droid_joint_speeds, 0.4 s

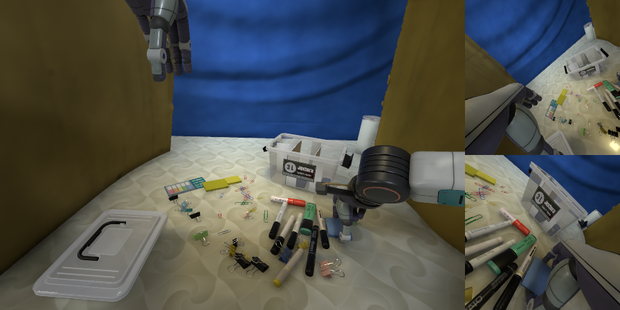R joints 120 50 -115 108 59 -64 79, 632 -213 15, -1 0 -100, 98 -18 -1, 40, tips 15 7 121, 15 88 121, 6 37 86, -9 31 78, -18 32 70. L joints 142 39 -83 98 92 -97 59, 542 121 363, 0 0 -100, -100 0 0, 93, tips 15 10 122, 21 -103 119, 4 -105 123, -13 -106 119, -28 -102 98. Torso joints 187. Camera 202 7 375, 91 7 -40, 8 -100 0

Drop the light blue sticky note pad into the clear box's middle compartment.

[-0.03, 0.00, -0.01, 0.00, -0.04, 0.02, 0.02, 0.62, 0.000, 0.001, -0.005, -0.002, -0.003, -0.007, -0.001, -0.001, 0.002, 0.000, 0.000, 0.000, -0.001, -0.001, 0.001, 0.00, 0.00, 0.00, 0.00, 0.00, 0.00, 0.00, 0.00, 0.000, 0.000, 0.000, 0.000, 0.000, 0.000, 0.000, 0.000, 0.000, 0.000, 0.000, 0.000, 0.000, 0.000, 0.000, 0.000]
